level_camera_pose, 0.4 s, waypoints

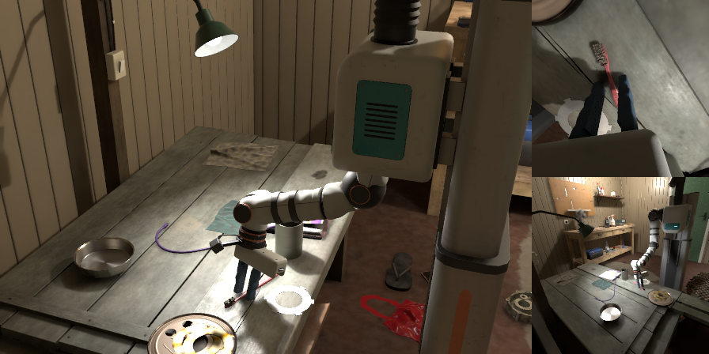R -57 836 1090, -20 96 -21, -72 0 69, 28. Camera 851, 0 45 90, 100 0 0
R486709522480596479428500569028

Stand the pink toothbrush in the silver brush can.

R486709522480596479428500569015
